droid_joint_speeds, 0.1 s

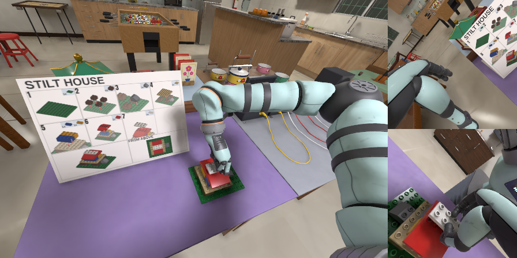R joints 105 70 -88 111 -90 118 20, 403 -211 871, 0 0 -100, -100 0 0, 6, tips 14 27 90, 15 53 91, 5 38 53. L joints -44 110 111 112 145 -121 82, 396 337 1154, 0 0 -100, -100 0 0, 81, tips 13 10 103, 18 -89 104, 3 -90 105. Torso joints 133. Base. Head -21 29. Camera 225 -32 1242, 65 -31 -69, -34 -93 10

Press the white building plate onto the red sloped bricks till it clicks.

[0.00, 0.00, 0.00, 0.00, 0.00, 0.00, 0.00, 0.96, 0.000, 0.000, 0.000, 0.000, 0.000, 0.000, 0.000, 0.000, 0.000, 0.00, 0.00, 0.00, 0.00, 0.00, 0.00, 0.00, 0.00, 0.000, 0.000, 0.000, 0.000, 0.000, 0.000, 0.000, 0.000, 0.000, 0.000, 0.000, 0.000, 0.00, 0.00, 0.00]
